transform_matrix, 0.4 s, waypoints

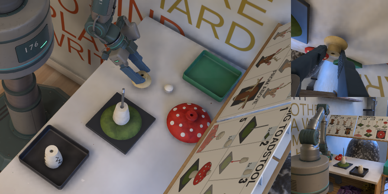R 498 197 60, 62 26 -74, -39 92 0, 37. Camera 997 -574 1317, -29 46 -84, 77 63 8
matrix: -0.679 -0.386 0.624 0.498 -0.285 0.923 0.260 0.197 -0.676 -0.001 -0.737 0.060; gripper: 0.037

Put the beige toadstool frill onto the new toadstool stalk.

matrix: -0.707 -0.282 0.648 0.516 -0.208 0.959 0.190 0.144 -0.676 -0.001 -0.737 0.198; gripper: 0.034
